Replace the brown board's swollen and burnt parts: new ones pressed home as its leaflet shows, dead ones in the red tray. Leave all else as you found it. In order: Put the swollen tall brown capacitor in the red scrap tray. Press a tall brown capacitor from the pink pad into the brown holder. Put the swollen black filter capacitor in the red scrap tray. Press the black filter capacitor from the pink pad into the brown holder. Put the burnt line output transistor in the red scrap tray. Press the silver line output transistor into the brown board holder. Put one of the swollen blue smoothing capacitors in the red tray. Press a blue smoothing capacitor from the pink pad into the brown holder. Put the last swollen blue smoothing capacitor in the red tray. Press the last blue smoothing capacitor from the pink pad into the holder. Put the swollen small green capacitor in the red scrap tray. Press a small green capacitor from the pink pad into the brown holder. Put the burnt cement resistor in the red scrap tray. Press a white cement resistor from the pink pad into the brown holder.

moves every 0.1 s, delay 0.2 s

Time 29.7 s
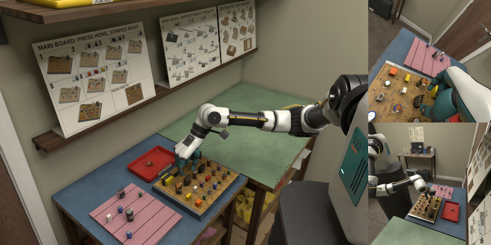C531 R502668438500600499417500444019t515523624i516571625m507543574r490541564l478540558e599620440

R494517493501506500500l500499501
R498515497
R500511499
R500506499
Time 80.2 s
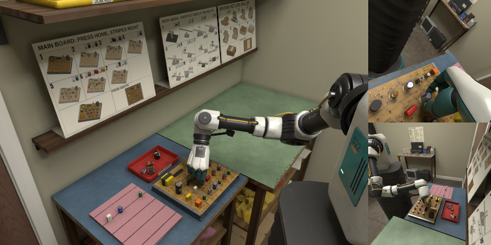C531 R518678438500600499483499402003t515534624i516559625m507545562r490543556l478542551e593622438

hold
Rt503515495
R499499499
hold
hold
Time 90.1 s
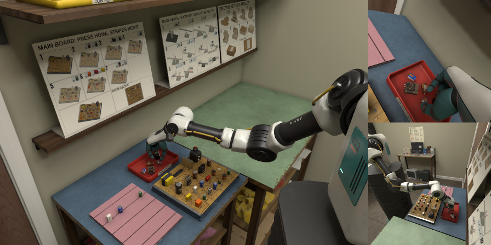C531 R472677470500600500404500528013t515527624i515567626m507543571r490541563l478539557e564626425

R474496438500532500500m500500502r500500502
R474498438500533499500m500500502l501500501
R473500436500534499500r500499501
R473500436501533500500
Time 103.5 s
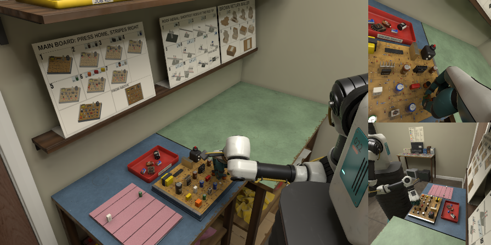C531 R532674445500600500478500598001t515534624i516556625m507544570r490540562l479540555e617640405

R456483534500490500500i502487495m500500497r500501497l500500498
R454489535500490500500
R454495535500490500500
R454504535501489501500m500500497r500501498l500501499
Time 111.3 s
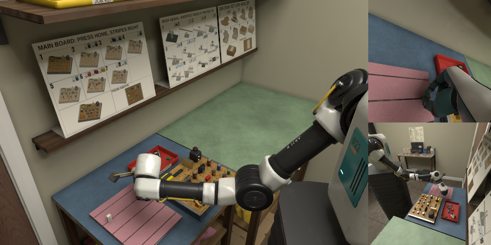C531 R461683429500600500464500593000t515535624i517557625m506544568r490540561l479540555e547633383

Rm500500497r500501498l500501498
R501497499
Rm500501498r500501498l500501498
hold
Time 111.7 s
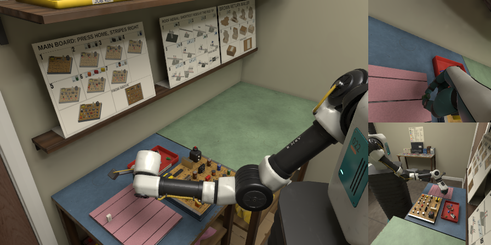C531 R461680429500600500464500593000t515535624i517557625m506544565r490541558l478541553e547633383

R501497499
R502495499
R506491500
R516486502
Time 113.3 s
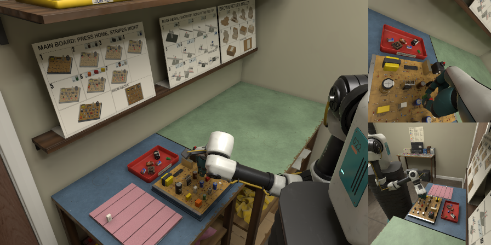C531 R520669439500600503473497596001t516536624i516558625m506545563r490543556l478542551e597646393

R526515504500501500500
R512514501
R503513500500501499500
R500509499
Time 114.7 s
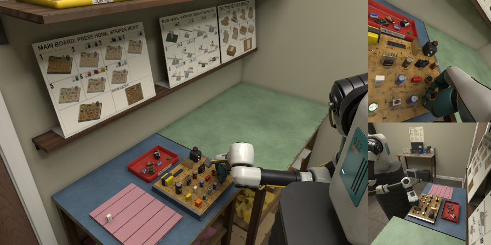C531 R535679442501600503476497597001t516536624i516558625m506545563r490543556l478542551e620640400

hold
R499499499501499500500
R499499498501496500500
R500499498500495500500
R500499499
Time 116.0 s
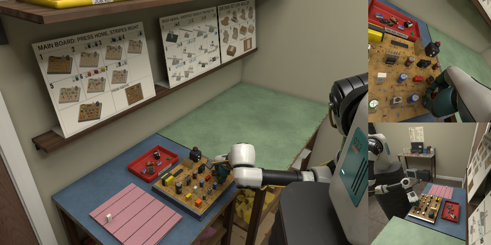C531 R535680442501600504471497596001t516535624i516558625m506545563r490543556l478542551e621639400

R499503499
R499499500
R499499500500500500500t501514495
hold
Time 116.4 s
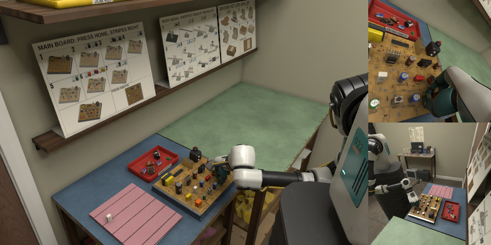C531 R535681442500600504471496596001t516535624i516558625m506545563r490543556l478542551e621640400

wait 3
R499499499t501512496i502488496
R499498499t501505499i501496499
Rt500499500i500501500
R499497500t500497500i500503500
R499494499t500495500i499504500
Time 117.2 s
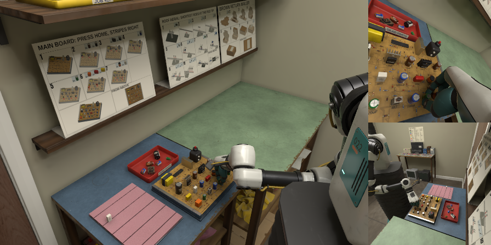C531 R535681442500600504471496596002t516534624i516558626m506545563r490543556l478542551e621640400

R499491499t500494500i499507500m500499504r500499504l500499501
R497487497500497500500t500496500l501498505
R494485493500492500500m500498505r501497504l500499504
R490486488499485500500i500501500m500500506r500499505l501499506
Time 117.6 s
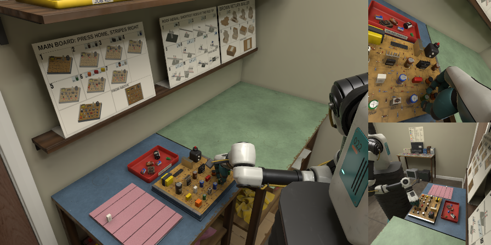C531 R535678442500600504470496595010t515529624i515564625m506544565r490542558l478541551e621639401

R486490483498479500500r500499505
R483494479498474499500m500501504l501499504
R482499478499473499500r500500502l500500502
R484504481499476500500m500500502r500500501l500500501
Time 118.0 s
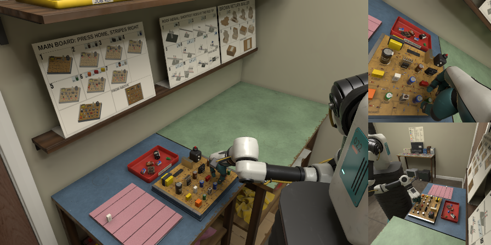C531 R530674436500600502448498585012t515528624i515566626m507543572r490540564l479539558e622639402

R488508486498482500500r500500501
R493511491499490500500
R496511496500496500500
R498508498
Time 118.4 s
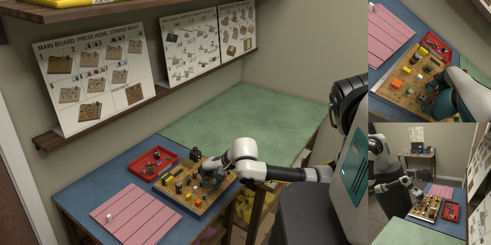C531 R524676429500600500423500564012t515528624i515566626m507543574r490540566l478539559e622639400

R499505499
hold
R500500499
hold
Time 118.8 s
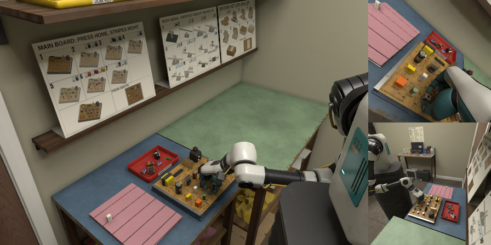C531 R524680429500600500422500563012t515528624i515566626m507543574r490540566l478539559e621640398

hold
R499500499t499504500i500495500
hold
R499500499t500504500i501494500
Rt500504500i500494500
Ri500494500
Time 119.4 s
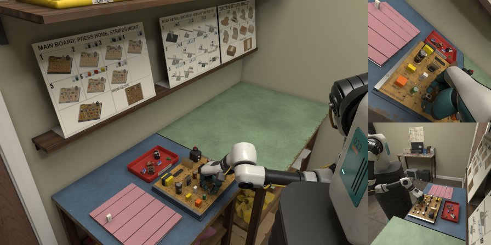C531 R524680429500600500422500563008t515530624i515563626m507543574r490540566l478539559e621640398

Rt500503500i500494500
R499498499t500504500i501494499
R499497499t500502500i500498499
R500494499t500504499i501493498
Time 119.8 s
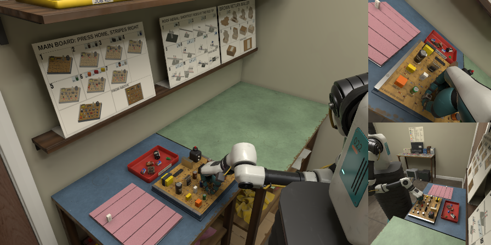C531 R524680429500600500422500563001t515534624i516557626m507543574r490540566l478539559e621640398

R499489500t501510497i502488496m500500497r500500497l501500498
R495482505500501500500t502514495i503484494
R488476512500502500500m500500497r500500497l501500497
R478477524500505500500t502515495i503484494m500500497r500500497
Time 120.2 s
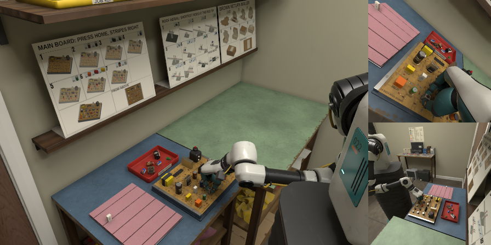C531 R524678429500600500422500563000t515535624i516555626m507544573r490540565l479539559e621640399

R467480537500508500500m500500497l501500498
R459487547500510500500m500500497r500500497l500500498
R455496552500511500500
R453504554500511500500m500500497r500501497l500500498
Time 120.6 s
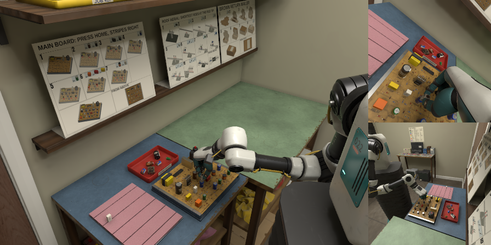C531 R515669440500600500427500569000t515535624i518554626m507544569r490540561l479539556e611638412

R454510553501511500500
R459514547501510500500t503515495m500500497r500501498l500501498
R463515542501509500500
R468516537501508501500
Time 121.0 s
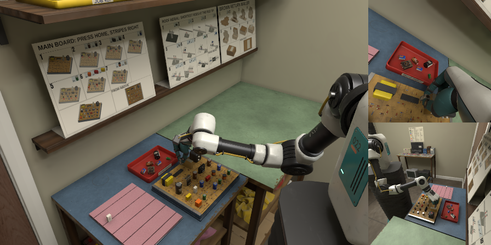C531 R496671463500600499439501580000t514535624i518554626m507544566r490541559l479539553e586636419

R472518531501507501500t504515495m500501499r500501499l500501499
R480518522502505500500
R489516510
R497513502m500501499r499501499l500501499
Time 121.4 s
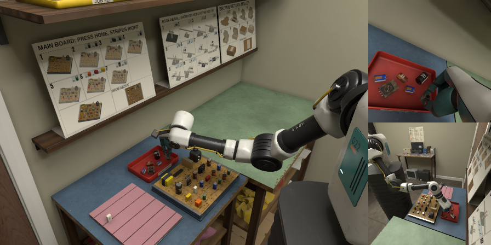C531 R481678480500600498450501586000t515535624i518554626m507544564r490541557l478540552e564630419

R501508499501500501500
R501503498
hold
hold
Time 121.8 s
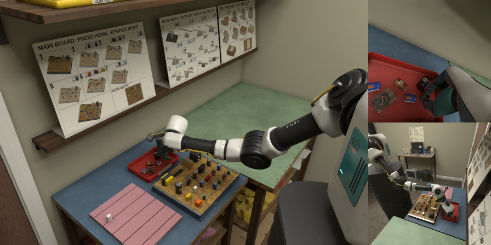C531 R478684484500600500452500588000t515535624i518554626m507545563r490542556l478542551e558628418

hold
Rt502508498i500492497
R501498499t500501500i500499500
Rt500498500i500502500
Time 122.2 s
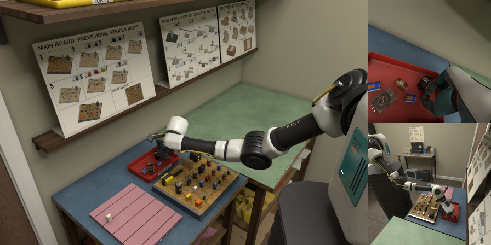C531 R478684484500600500452500588000t515535624i518554626m507545562r489542556l478542551e558628418

R501497499t500496500i500504500
R501494499t500493500i499509499m500499502r500499502l500499501
R500489498i498509499m500498506r500499504l501498503
R498484492t500499500i498505499m500498507l501498506
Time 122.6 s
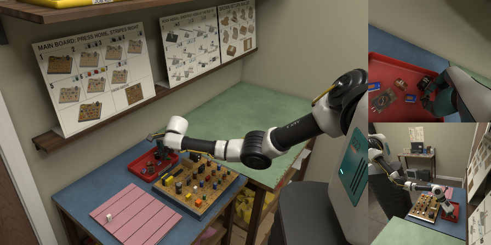C531 R478684484500600500452500588003t515533624i518556626m507545562r489542556l478542551e558628418

R494481484500499500500i498501500m500499507r500499506l500500504
R486483470500496500500m500500503l500500502
R480487457500495500500m500500502r500499505l500500502
R475490446500494500500t500501500m500500502r500500502
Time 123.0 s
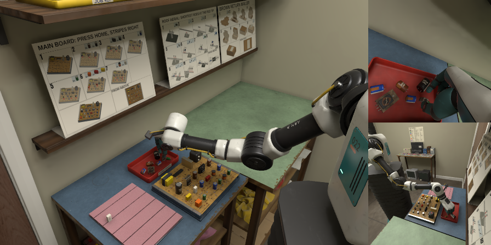C531 R477679481500600500451500587010t515529624i516564625m507543570r490541561l478540556e558629417

R471492439500493500500r500500502
R470495437500493500500m500500502l501500501
R470498437500493500500m499501502l501500501
R471500437500492500500
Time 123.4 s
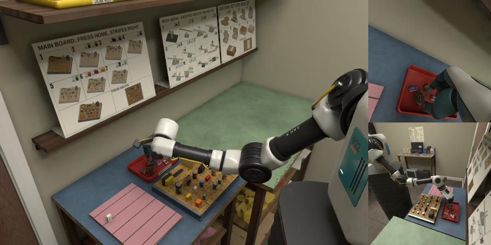C531 R466675459500600500443500582008t515530624i515564626m507543572r490540565l478540558e553632405

R470500437500492500500l500499501
R470501436500493500500
R471502438500493500500
R474502443500493500500
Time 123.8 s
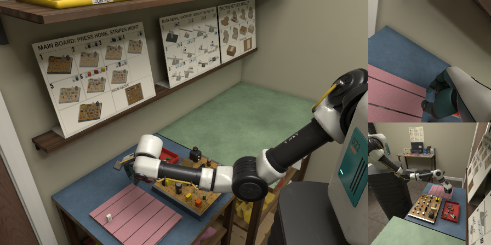C531 R453675432500600500434500576008t515530624i515564626m506544574r490540566l478540559e545631387

R478501452500495501500
R484501466500496501500
R491501479
R497500490
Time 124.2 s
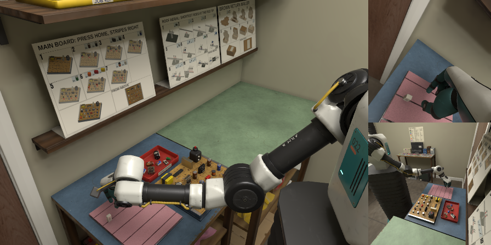C531 R441676407500600500428500569008t515530624i515564626m506544574r490540566l478539559e537625374

hold
hold
hold
hold
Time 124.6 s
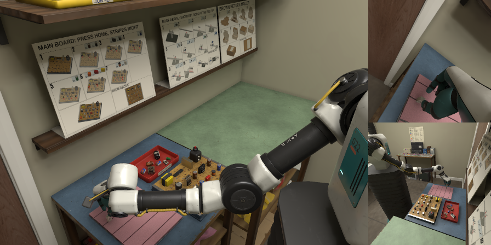C531 R438677402500600500426500568008t515530624i515564626m506544574r490540566l478539559e535623372

hold
hold
R502498500
hold
R502498499
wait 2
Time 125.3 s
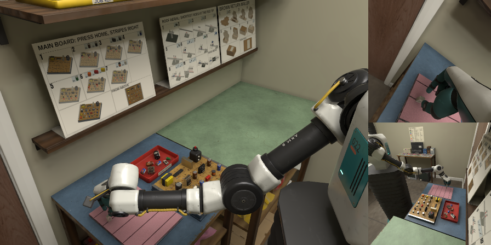C531 R438677402500600500426500568008t515530624i515564626m506544574r490540566l478539559e536623372

R500501499
R500503499500499500500
R501506499
R501508498
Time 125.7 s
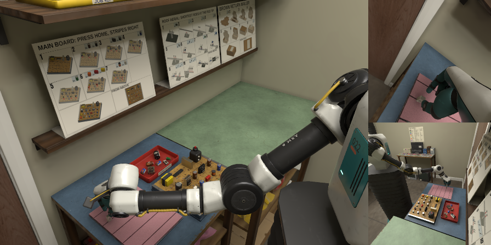C531 R438678402500600500426500568008t515530624i515564626m506544574r490540566l478539559e536623372

R501509498
R501507499
R501506499
R501504499
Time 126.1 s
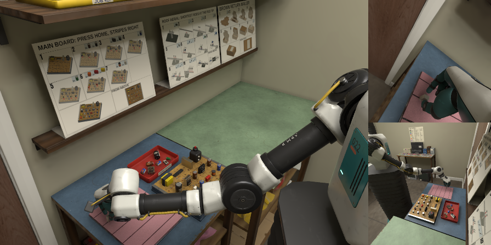C531 R438682402500600500426500567008t515530624i515564626m506544574r490540566l478539559e535623372

hold
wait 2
Rt500505500i500495500
hold
Rt500505500i500494500
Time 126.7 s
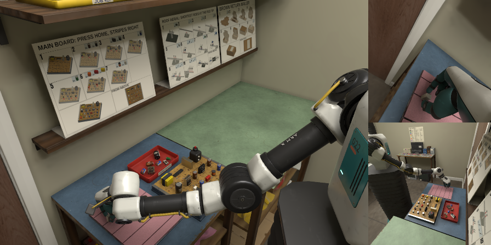C531 R438684402500600500426500567008t515530624i515564626m506544574r490540566l478539559e535623373

Rt500505500i501494500
Rt500504500i501494500
Rt500503499i500496499l501500500
Rt501508497i501491496m500500498r500500498l501500499
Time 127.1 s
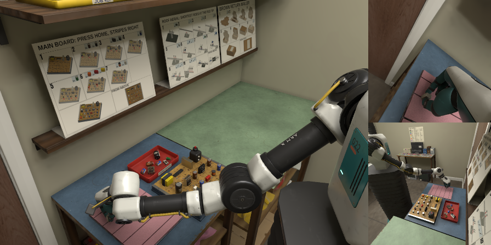C531 R438684402500600500426500567000t515535625i516558626m506544574r490540566l478539559e535623373

Rt502515494i503486494m501500497r500500497l501501497
R501497499t502516494i503485494
R501494499t502516494i503485494m500500497r500500497l501500497
R501492499m500500497r500500497l501500498
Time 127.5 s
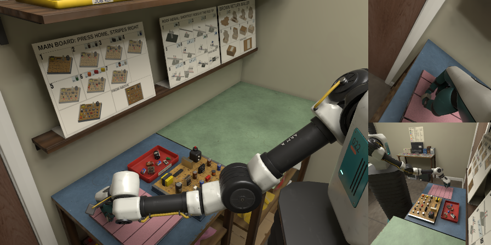C531 R438684402500600500426500567000t515536624i516556625m506544573r490540564l479539558e535623373

R501489499m500500497l500500498
R501489499t502515495i501484494m500500497r500500497l500500498
R500491499
R500495499m500500497r500501497l500501498
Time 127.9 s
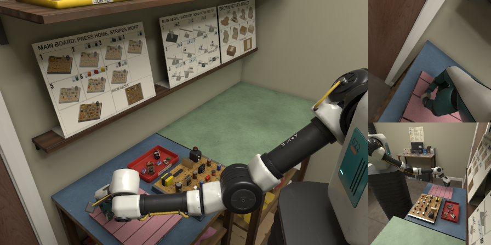C531 R439681402500600500426500567000t515537624i518556626m506544569r490540561l479540555e536623372

R500496499
Rm500500497r500501498l500501498
hold
hold
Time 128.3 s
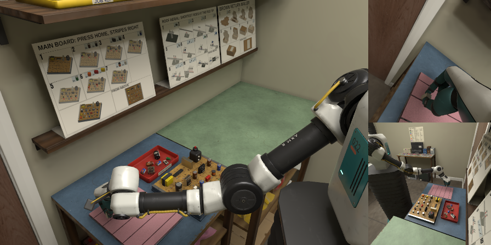C531 R438679402500600500426500567000t515537624i516556626m506544566r490541558l478540552e536623372

R503495500i503485494m500501498r500501499l500501499
R506492502
R516488509
R527486517r500502499
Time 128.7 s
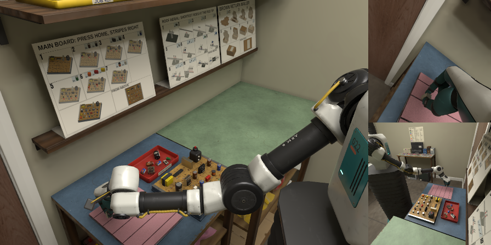C531 R439678402500600500426500567000t515537624i517556626m506545563r490541557l478541551e537624372

R539484523501500501500
R549484527
R557484528502501500500
R561483528502501500500
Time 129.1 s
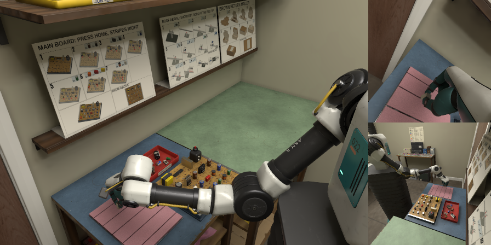C531 R449674409499600501426499567000t515537624i517556626m506545562r490543556l478542551e546632373

R564485525
R566488521501500500500
R568493517502500500500t503516495
R568498514502500500500
